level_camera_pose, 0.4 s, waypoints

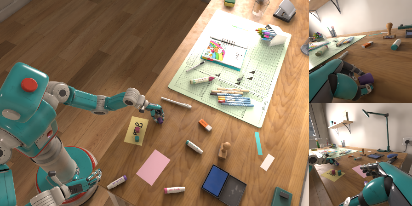R -195 825 268, 19 49 85, 98 -16 -13, 63, tips 10 -8 81, 14 69 82, 3 70 83, -8 70 80, -19 69 68. L 56 936 531, 36 73 -58, -91 13 -41, 9, tips 10 -17 83, 10 -42 84, 4 -29 46, -6 -27 41, -14 -26 37. Camera 948, 3 83 55, 100 -3 0
R451706317519549585598484487063t500500500i500500500m500500500r500500500l500500500 L514734383536573442409513459009t500500500i500500500m500500500r500500500l500500500

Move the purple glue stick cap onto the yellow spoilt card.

L514734383534577446409512460015t500505500i500495500m500500501
